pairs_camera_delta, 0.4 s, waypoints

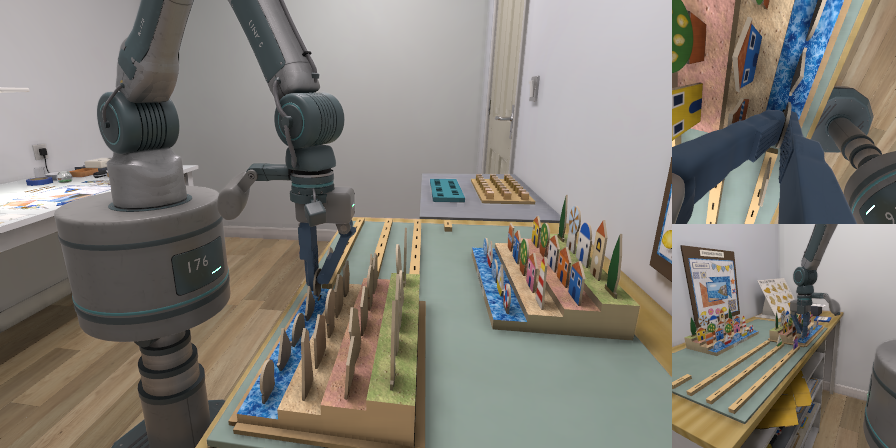R -30 89 665, 3 95 30, -98 -3 20, 2. Base. Camera 335, -3 -96 -29

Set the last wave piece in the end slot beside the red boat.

position x=+1 y=+2 z=+2 grip=-2 | base forward=+0 left=+0 turn_left=+0.0
